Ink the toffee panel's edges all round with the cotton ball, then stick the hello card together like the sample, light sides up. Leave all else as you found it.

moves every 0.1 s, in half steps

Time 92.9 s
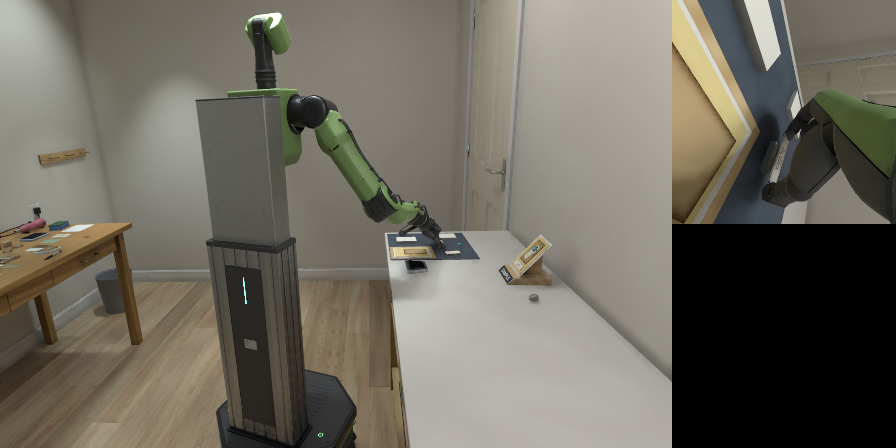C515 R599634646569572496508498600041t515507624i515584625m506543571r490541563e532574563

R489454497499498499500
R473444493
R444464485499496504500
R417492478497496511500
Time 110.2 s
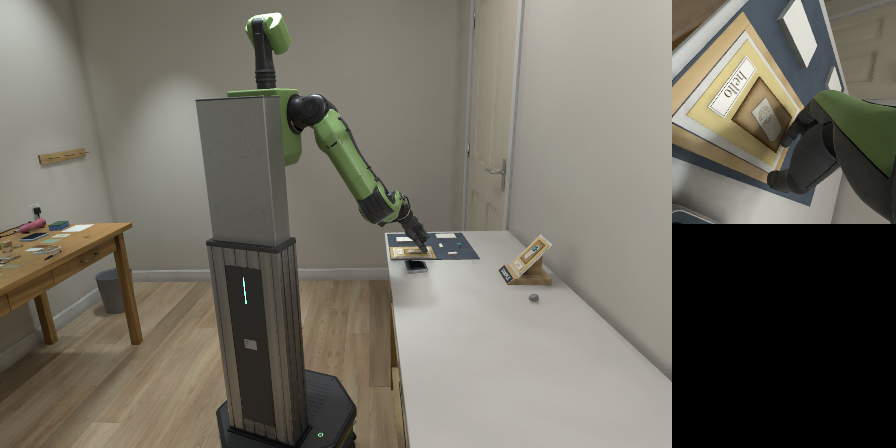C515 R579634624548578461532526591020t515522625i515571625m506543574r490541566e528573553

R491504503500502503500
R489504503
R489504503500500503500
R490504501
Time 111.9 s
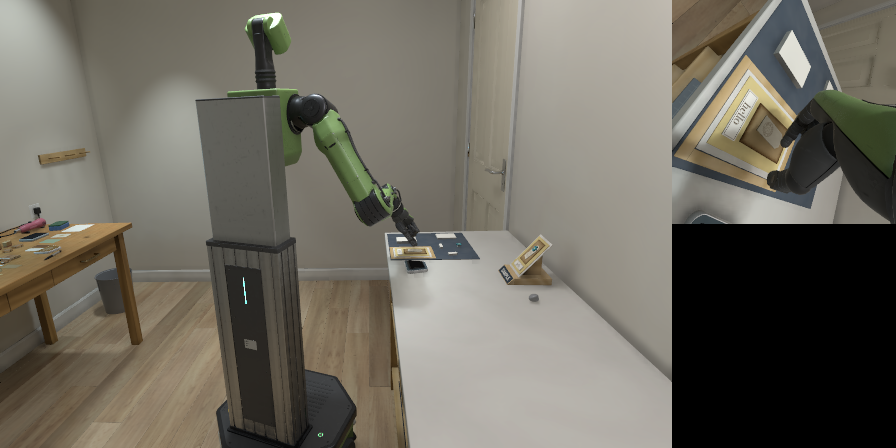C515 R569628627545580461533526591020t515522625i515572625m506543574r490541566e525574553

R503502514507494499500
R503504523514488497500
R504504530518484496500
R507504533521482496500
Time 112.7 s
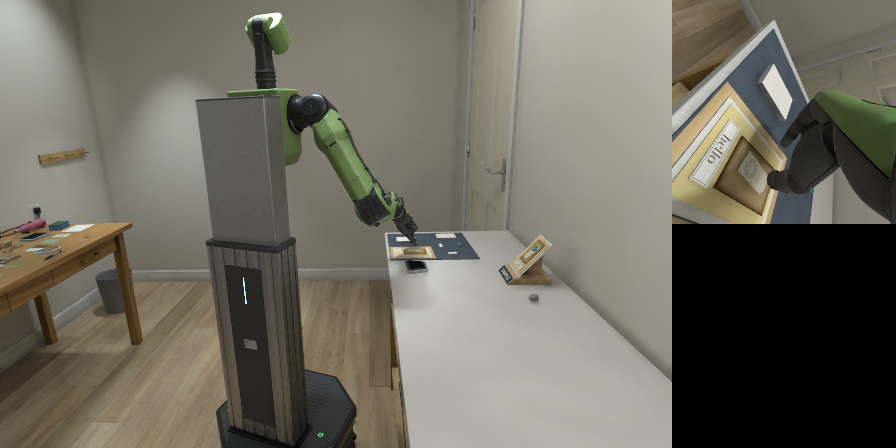C515 R572630641554584494514499599020t515522625i515572625m506543574r490541566e525573551

R505506528520488497500
R504508518513492499500
R501514510507496499500
R500516506
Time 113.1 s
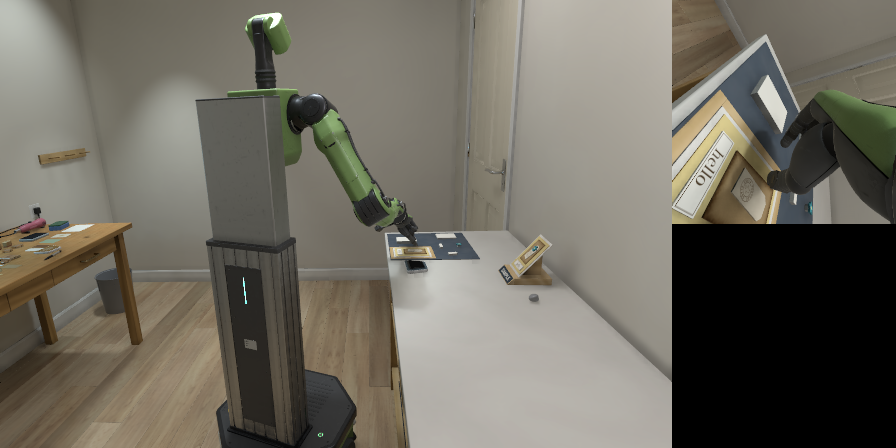C515 R573632645555583506507488599020t515522625i515572625m506543574r490541566e524574552

R500516503501500501500
R500510500
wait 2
Rt501500500
hold
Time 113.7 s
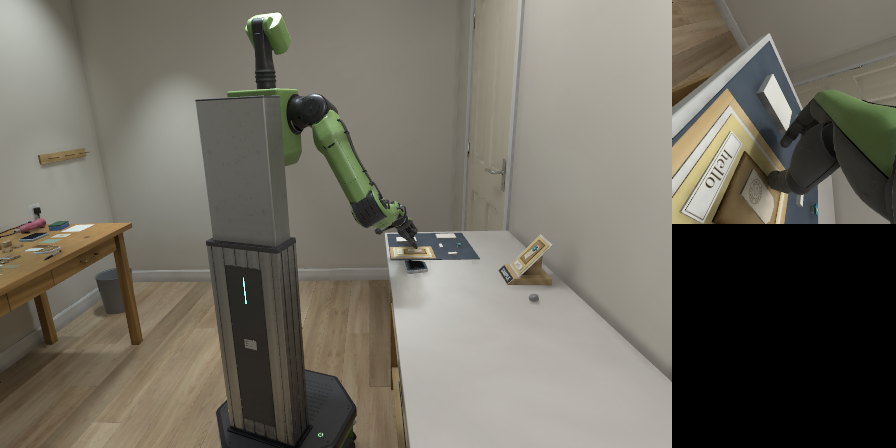C515 R573634646555583506508488599020t514522624i515572625m506543574r490541566e523575552

R499500496
R499500493t502499500
R500500492
R500500492
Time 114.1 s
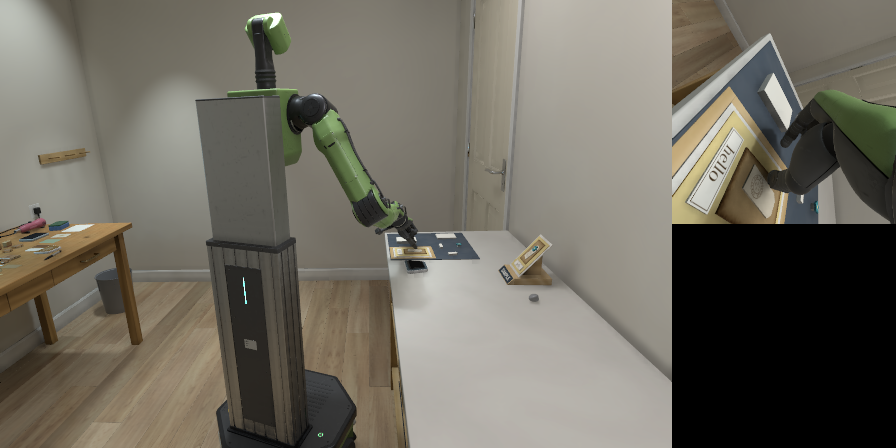C515 R573634644554584506507488599019t515523624i515572625m506543574r490541566e524574551

R500500492
R499500493501500501500
Rt501498500
hold
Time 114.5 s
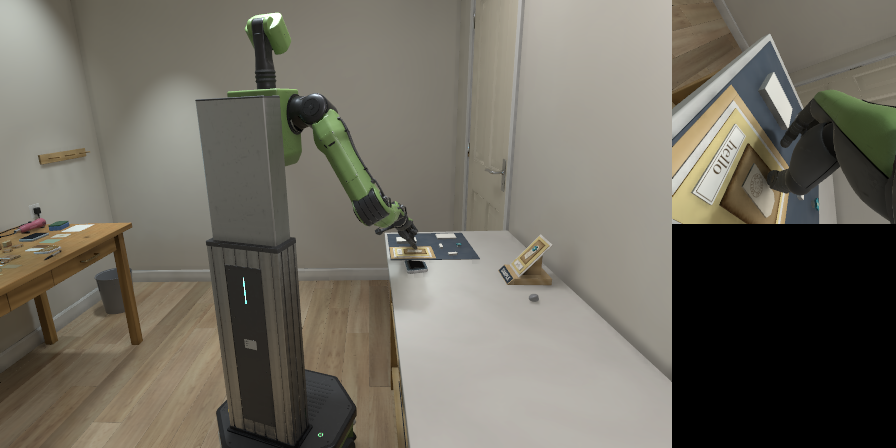C515 R573634643554584507507487599020t515522624i515572625m506543574r490541566e524573550

hold
R501502499
R506502500499500499500
R511502500
R516502499
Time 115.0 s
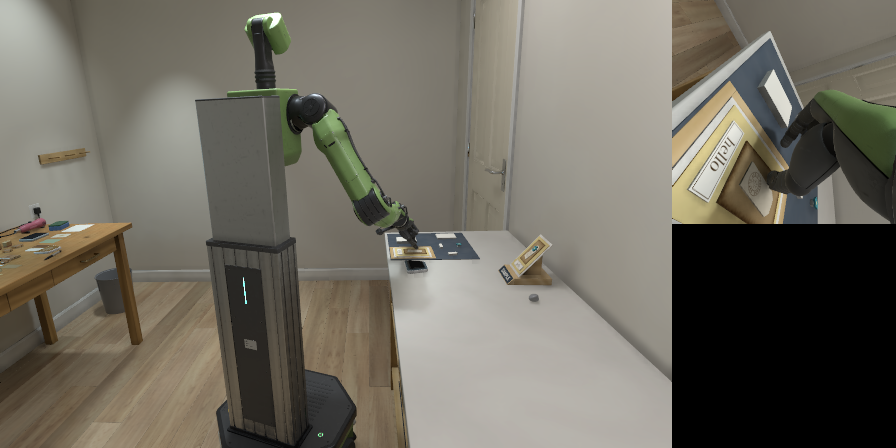C515 R574634643554584506507488599020t515522624i515572625m506543574r490541566e525573550

R516502496t501499501
R509502494500500500500
R504502493
R503502492
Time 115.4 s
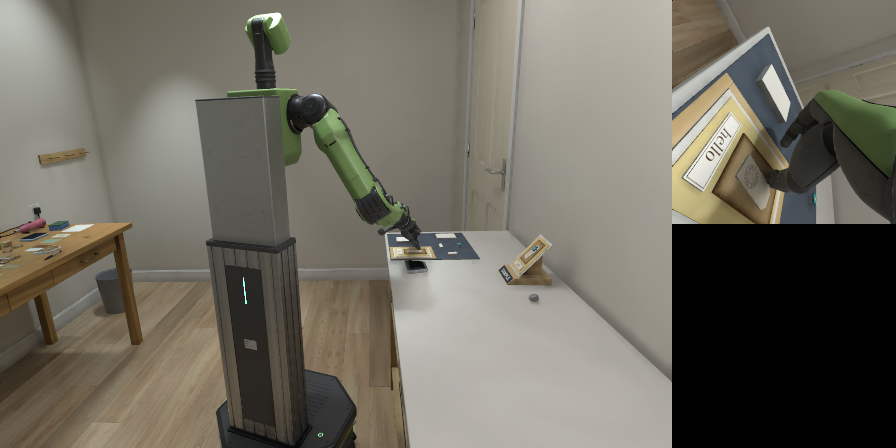C515 R576634642555584506507488599019t515523624i515572625m506543574r490541566e526572550

R501502493
Rt500497501
hold
R501498501
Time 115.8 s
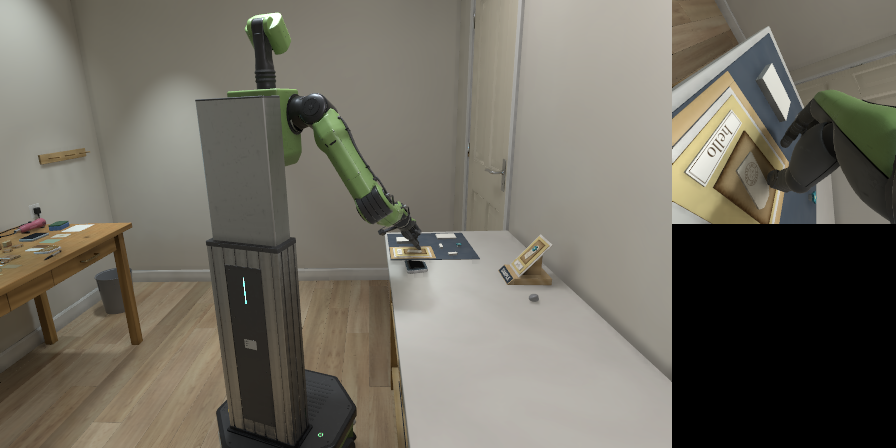C515 R576634641555584506507488599020t515522625i515572625m506543574r490541566e527571549

R501494504t501497500
R499484501497502500500
R496476496492504500500t500501499
R489482483483508500500
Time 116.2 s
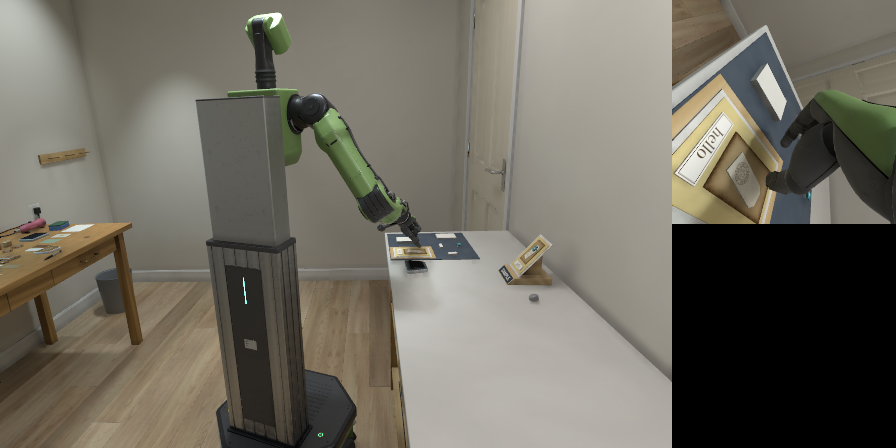C515 R575631640555584501510493599021t516521625i515572625m506543574r490541566e528570549

R485490473476514501500
R483492469473518504500
R483492466472520505500
R485494467472520505500
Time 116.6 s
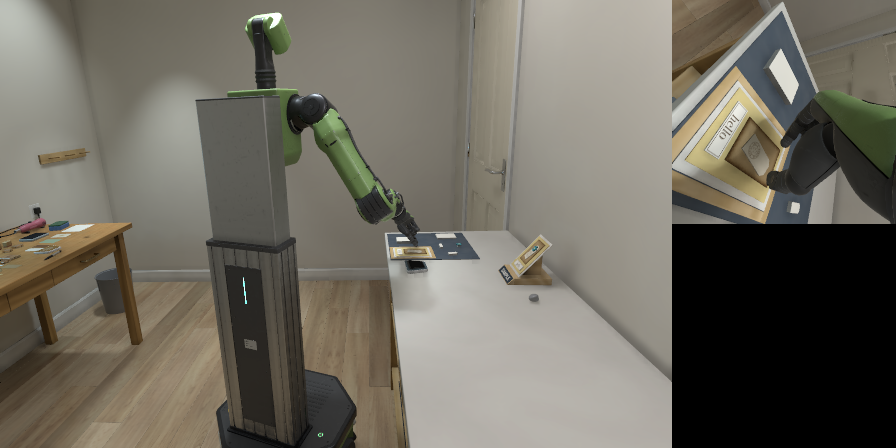C515 R572629632551583476523513596021t515522624i515572625m506543574r490541566e527571549

R486494472475520505500
R490494479482516504500
R494496486489510503500
R496498493493504501500
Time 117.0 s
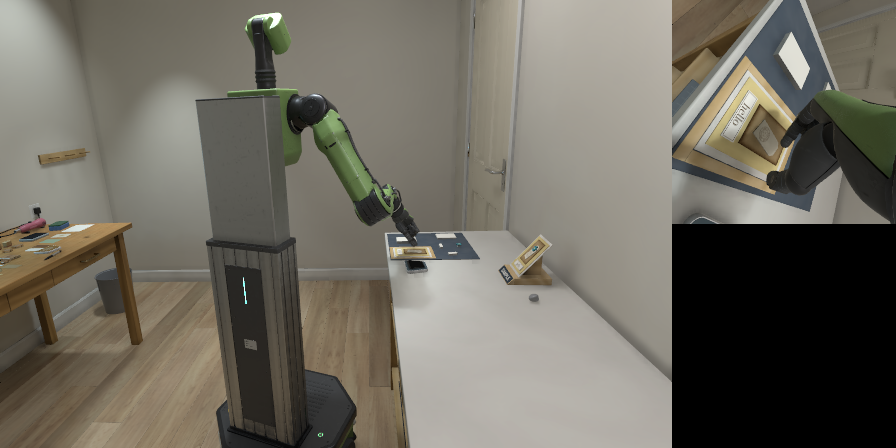C515 R570628627546580462532526591021t515522624i515572625m506543574r490541566e526574552

hold
hold
hold
R500510500501500501500
R499518501
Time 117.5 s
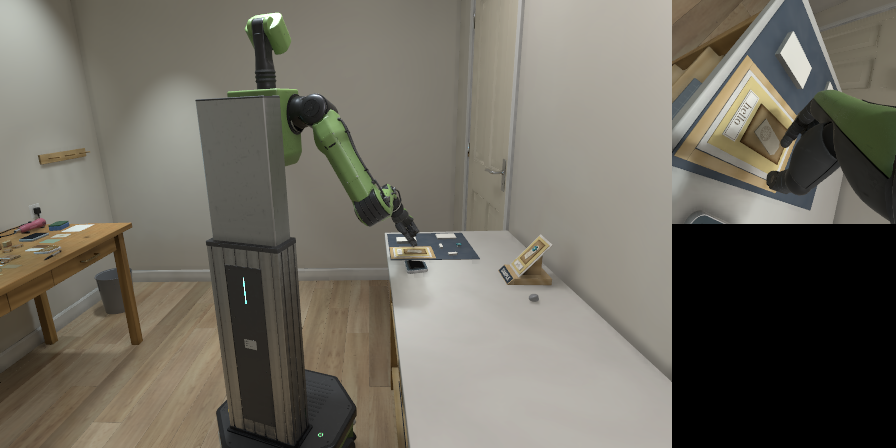C515 R569629627545580461532526591021t515522624i515572625m506543574r490541566e525574553

R499520501500502503500
R500520500500502503500
R500518500501500501500
R500516500501500501500
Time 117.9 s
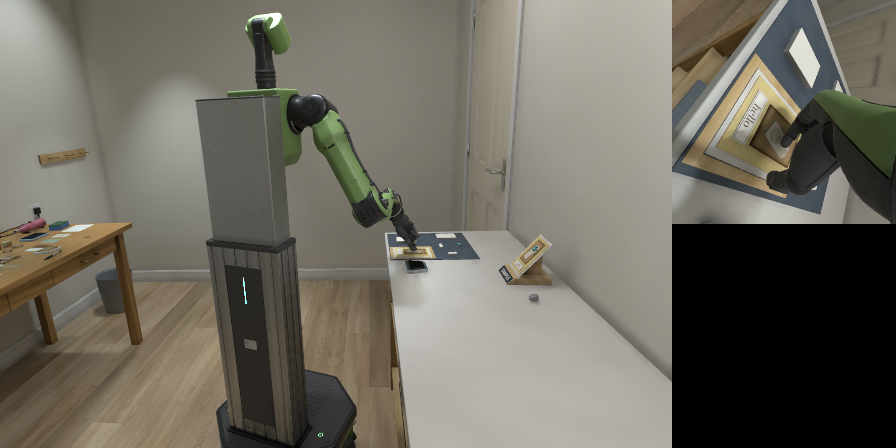C515 R569633627543581461532526591021t515522624i515572625m506543574r490541566e524576554

R499510499
hold
R500508497
R500506497
R500494497497500500500i501502501
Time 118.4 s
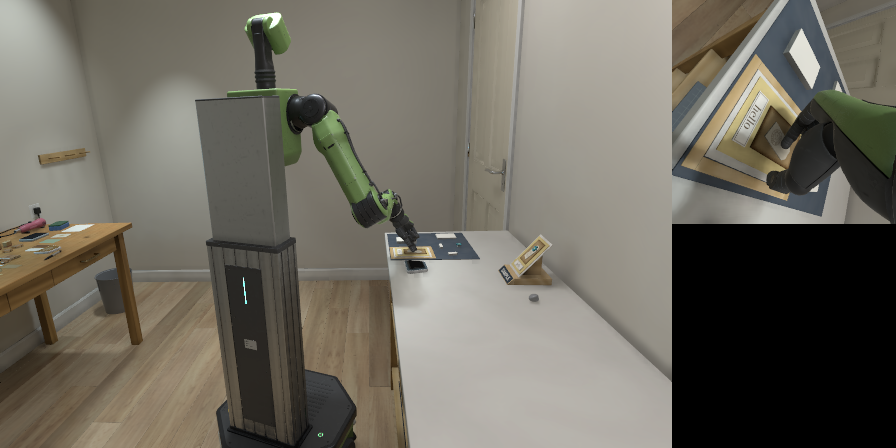C515 R569633628543582462532525591020t515522624i515570625m506543574r490541566e523576554

R501478499497500497500t500503500i501499501
R514460506499498493500i500497500m500500499r500500499
R531452512497496489500t500503499i500496499m500500498r500500498
R558468522500496486500t499501500i499498500m500500501r500499500
